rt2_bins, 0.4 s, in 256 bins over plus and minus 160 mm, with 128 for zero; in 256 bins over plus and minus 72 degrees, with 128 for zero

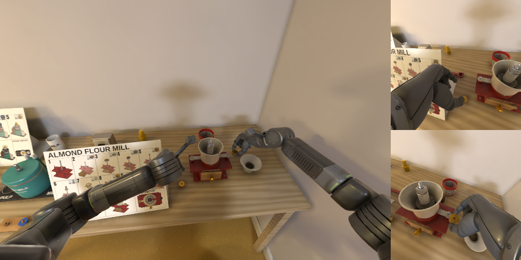R 615 -34 156, -15 40 -90, 94 35 0, 12, tips 15 28 124, 16 65 126, 6 45 63, -10 42 56, -22 42 51. L 458 187 191, 38 -26 -89, -56 -83 0, 26, tips 15 -18 124, 15 -76 126, 6 -43 74, -10 -40 66, -21 -39 60. Base. Camera 81 21 694, 75 19 -63, 24 -97 0

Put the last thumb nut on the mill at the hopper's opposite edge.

0 143 131 129 128 128 128 255 128 128 128 128 128 128 128 128 128 128 128 128 128 128 128 132 126 95 126 124 167 187 128 128 128 128 128 128 128 128 128 128 128 128 128 128 128 128 128 128
